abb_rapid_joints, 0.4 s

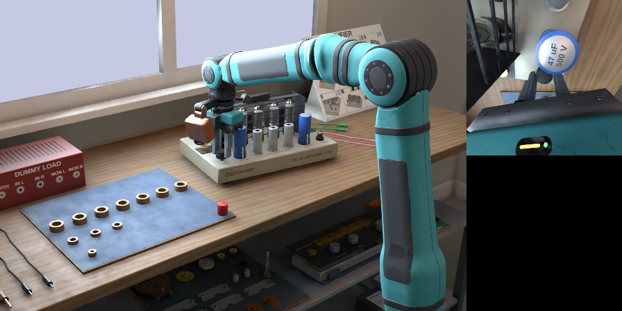R joints 10 6 101 0 73 -102, 701 -110 82, 0 0 -100, -100 -4 0, 31. Camera -352 1100 762, 59 -70 -40, -76 -64 1
MoveAbsJ [9.7,6.3,100.7,-0.1,72.9,-101.7], vmax, fine, tool0;
g_MoveTo 30.8;

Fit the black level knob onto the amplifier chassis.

MoveAbsJ [9.7,6.4,101.0,0.0,72.5,-101.7], vmax, fine, tool0;
g_MoveTo 20.9;
